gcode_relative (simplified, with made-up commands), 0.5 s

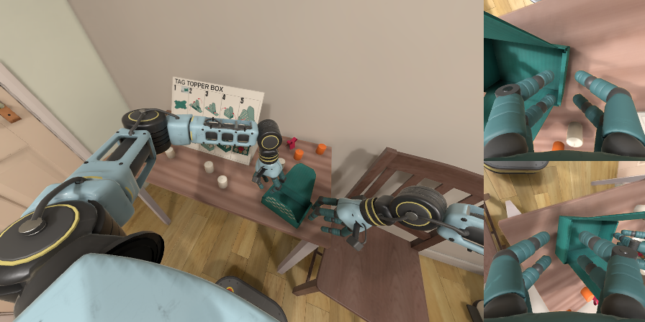R 405 -82 92, 3 50 -87, 5 86 50, 35, tips 19 -26 131, 19 26 131, -19 26 131, -19 -27 131. L 463 101 66, -2 -15 -99, 12 98 -15, 25, tips 19 21 131, 19 -20 131, -19 -20 131, -19 20 131. Base. Head 27 48. Camera 124 36 567, 59 31 -74, 46 -89 0

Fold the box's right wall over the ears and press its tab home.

T1 G91 G1 X0.1 Y-0.7 Z-0.4 A0.0 B0.0 C0.0 S35.3
T2 G91 G1 X-1.8 Y-5.5 Z-28.0 A1.7 B-0.2 C-3.9 S23.0
T2 M100 (thumb) 0.0 -2.5 0.0
T2 M100 (index) 0.0 2.0 0.0
T2 M100 (middle) 0.0 2.0 0.0
T2 M100 (ring) 0.0 -3.1 -0.5
